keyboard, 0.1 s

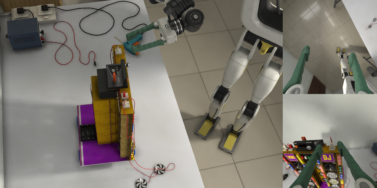R 24 1034 893, -93 19 -32, -33 0 95, 47. L 808 792 444, -2 100 -4, -85 0 53, 124. Camera 1580, 5 84 54, 100 -5 0

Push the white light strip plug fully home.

R> d16 r6 w5 i1 q3 l1 z17
